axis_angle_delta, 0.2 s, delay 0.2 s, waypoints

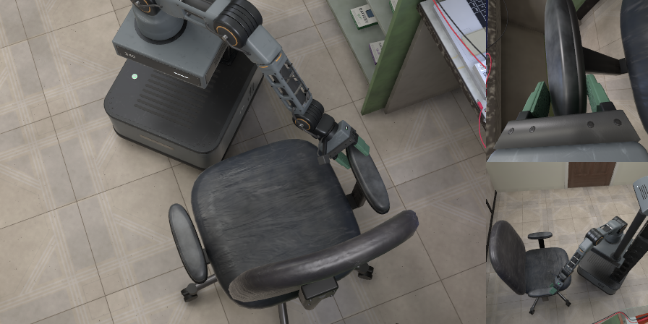R 203 685 619, 13 87 -48, 51 -47 -72, 61. Camera 952 709 2383, -32 -17 -93, -41 91 -2

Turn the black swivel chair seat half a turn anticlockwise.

position: -3.8 -11.5 -0.3; rotation: -0.04 -0.04 1.00 25.8; gripper: 5.2
